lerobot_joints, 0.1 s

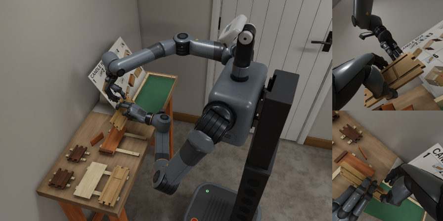R joints 89 24 -77 66 86 -86 53, 621 27 192, -52 -10 -85, 85 7 -53, 37, tips 17 21 124, 26 74 125, 6 74 124, -13 40 67. L joints 22 35 -63 100 -65 -72 107, 579 69 140, 86 7 -51, -50 -12 -86, 69, tips 16 -4 124, 28 -90 125, 6 -90 124, -14 -43 56. Torso joints 722. Base. Camera -102 900 1162, 33 -64 -70, -90 -44 -3
{"right_j1.pos": 88.5, "right_j2.pos": 23.7, "right_j3.pos": -76.6, "right_j4.pos": 65.6, "right_j5.pos": 86.2, "right_j6.pos": -86.0, "right_j7.pos": 52.6, "right_grip.pos": 38, "right_thumb_x.pos": 17.2, "right_thumb_y.pos": 20.6, "right_thumb_z.pos": 123.8, "right_index_x.pos": 26.0, "right_index_y.pos": 73.9, "right_index_z.pos": 124.7, "right_middle_x.pos": 5.6, "right_middle_y.pos": 73.9, "right_middle_z.pos": 124.4, "right_ring_x.pos": -13.1, "right_ring_y.pos": 40.3, "right_ring_z.pos": 66.7, "left_j1.pos": 22.0, "left_j2.pos": 35.1, "left_j3.pos": -63.0, "left_j4.pos": 100.3, "left_j5.pos": -64.8, "left_j6.pos": -71.9, "left_j7.pos": 107.2, "left_grip.pos": 72, "left_thumb_x.pos": 16.2, "left_thumb_y.pos": -4.3, "left_thumb_z.pos": 123.7, "left_index_x.pos": 27.5, "left_index_y.pos": -90.1, "left_index_z.pos": 124.7, "left_middle_x.pos": 5.6, "left_middle_y.pos": -90.4, "left_middle_z.pos": 124.4, "left_ring_x.pos": -13.6, "left_ring_y.pos": -43.0, "left_ring_z.pos": 56.2, "t1.pos": 721.7, "forward.pos": 0.0, "left.pos": 0.0, "turn_left.pos": 0.0}

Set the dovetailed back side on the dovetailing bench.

{"right_j1.pos": 87.7, "right_j2.pos": 25.7, "right_j3.pos": -79.5, "right_j4.pos": 71.0, "right_j5.pos": 86.2, "right_j6.pos": -84.2, "right_j7.pos": 56.4, "right_grip.pos": 30, "right_thumb_x.pos": 17.2, "right_thumb_y.pos": 24.9, "right_thumb_z.pos": 123.8, "right_index_x.pos": 26.0, "right_index_y.pos": 69.1, "right_index_z.pos": 124.7, "right_middle_x.pos": 5.6, "right_middle_y.pos": 69.0, "right_middle_z.pos": 124.4, "right_ring_x.pos": -13.1, "right_ring_y.pos": 40.8, "right_ring_z.pos": 66.5, "left_j1.pos": 22.0, "left_j2.pos": 35.1, "left_j3.pos": -63.0, "left_j4.pos": 100.5, "left_j5.pos": -64.8, "left_j6.pos": -71.9, "left_j7.pos": 107.1, "left_grip.pos": 57, "left_thumb_x.pos": 19.3, "left_thumb_y.pos": -42.3, "left_thumb_z.pos": 117.8, "left_index_x.pos": 26.6, "left_index_y.pos": -71.5, "left_index_z.pos": 123.9, "left_middle_x.pos": 5.6, "left_middle_y.pos": -70.7, "left_middle_z.pos": 121.5, "left_ring_x.pos": -13.4, "left_ring_y.pos": -42.6, "left_ring_z.pos": 56.6, "t1.pos": 721.4, "forward.pos": 0.0, "left.pos": 0.0, "turn_left.pos": 0.0}
